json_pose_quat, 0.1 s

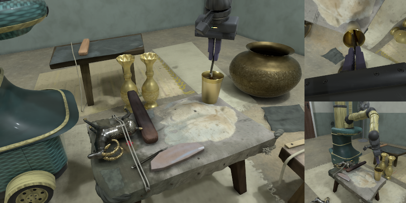R 640 -273 173, 18 15 -97, -63 77 0, 5. Camera 201 -774 419, 34 77 -54, 91 -42 -3
{"arm": {"position": [0.640, -0.273, 0.173], "rotation": [0.112, -0.334, 0.935, 0.042], "gripper": 0.005}}

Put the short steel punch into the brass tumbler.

{"arm": {"position": [0.649, -0.267, 0.171], "rotation": [0.121, -0.339, 0.932, 0.043], "gripper": 0.007}}
